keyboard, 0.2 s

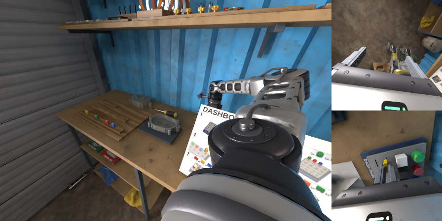R 255 430 575, 0 100 0, 54 0 84, 8. L -413 152 -186, 0 100 0, 53 0 85, 110. Base. Head -58 32. Camera 506, 0 53 85, 100 0 0

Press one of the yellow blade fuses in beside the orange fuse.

R> f6 w1 x8
